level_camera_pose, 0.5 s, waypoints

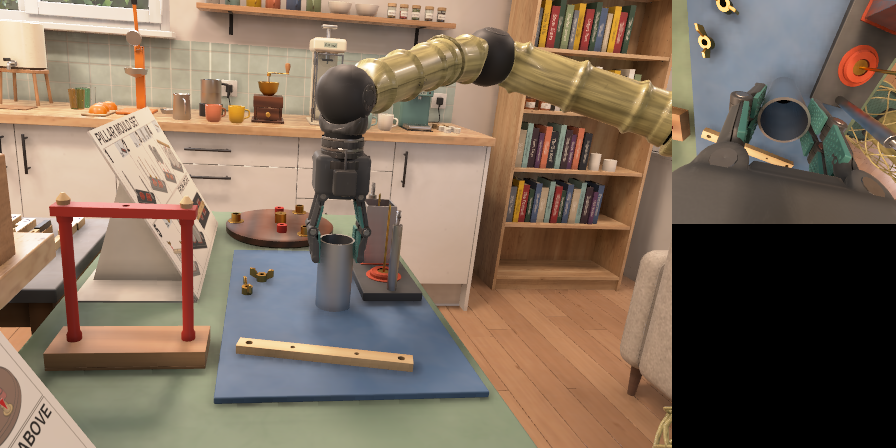R 18 272 790, 1 100 0, 99 -1 14, 54. Camera 378, 2 28 96, 100 -7 0
R505568448501600500599499514054

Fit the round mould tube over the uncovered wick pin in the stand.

R505557448501600500599499514044
